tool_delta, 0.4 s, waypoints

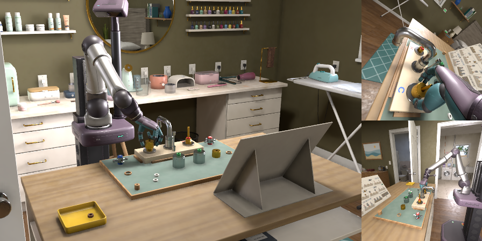R -135 586 1637, -1 100 0, 98 1 19, 47, tips 15 16 124, 24 78 125, 6 77 125, -10 41 64, -21 39 59. Base. Camera 674, 0 28 96, 100 -1 0

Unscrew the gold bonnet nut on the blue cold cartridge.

R499498500500500591499t500500500i500500500m500500500r500499502l500501500 B500500500
